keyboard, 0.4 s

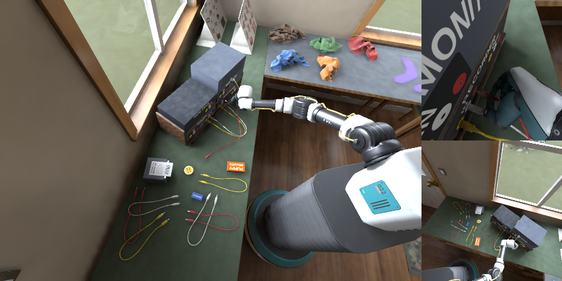R 156 1008 828, -56 83 -5, 53 40 75, 2, tips 19 34 106, 19 56 108, 6 45 63, -10 43 56, -22 42 51. Base. Camera 1054, 3 88 48, 100 -3 0

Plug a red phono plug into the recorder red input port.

> a3 w1 x1
